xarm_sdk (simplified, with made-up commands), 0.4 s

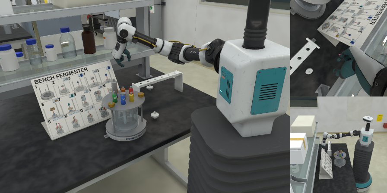R 367 -643 238, -37 -48 -80, 80 28 -54, 18, tips 15 24 125, 15 70 126, 6 44 74, -10 40 66, -21 39 60. Base. Camera 451 695 710, -12 -88 -46, -99 16 -4
arm.set_servo_cartesian([367.0, -643.2, 237.5, -146.0, 16.2, 119.8])
arm.set_gripper_position(157)
arm.move_thumb(14.9, 23.8, 124.6)
arm.move_index(15.4, 69.5, 125.6)
arm.move_middle(6.3, 43.6, 74.3)
arm.move_ring(-10.0, 40.3, 65.8)
arm.move_little(-21.3, 39.2, 59.7)
base.move(0.0, 0.0, 0.0)

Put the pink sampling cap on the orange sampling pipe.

arm.set_servo_cartesian([355.1, -669.3, 179.4, -135.4, 15.2, 137.5])
arm.set_gripper_position(159)
arm.move_thumb(14.9, 23.7, 125.0)
arm.move_index(15.2, 69.8, 125.6)
arm.move_middle(6.2, 43.8, 74.0)
arm.move_ring(-10.2, 40.9, 65.3)
arm.move_little(-21.1, 38.7, 59.4)
base.move(-0.3, 0.0, 0.0)
